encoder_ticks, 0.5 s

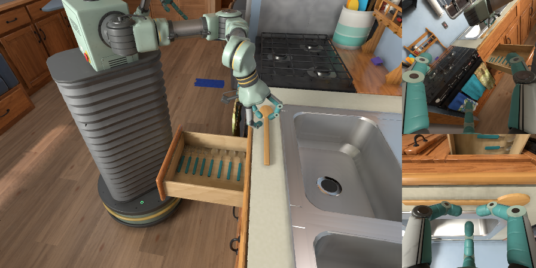R joints 90 13 89 117 80 109 1, 310 -629 942, 30 -29 -91, 93 29 21, 29, tips 0 -23 133, 20 12 133, -20 12 133. L joints 49 35 -12 126 -109 93 -127, 429 78 1138, 18 -93 -31, -98 -18 -2, 142, tips 0 82 147, 71 -41 147, -71 -41 147. Torso joints 330. Camera -178 -1016 1419, 40 63 -67, 83 -56 -3
3068,2195,3059,3377,2954,3283,2059,29,0,-23,133,20,12,133,-20,12,133,2610,2442,1910,3476,811,3103,603,142,0,82,147,71,-41,147,-71,-41,147,330

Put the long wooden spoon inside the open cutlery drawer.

3037,2188,3074,3369,2985,3281,2068,29,0,-22,133,19,12,132,-19,12,132,2613,2441,1910,3476,812,3104,604,142,0,82,147,71,-41,147,-71,-41,147,329
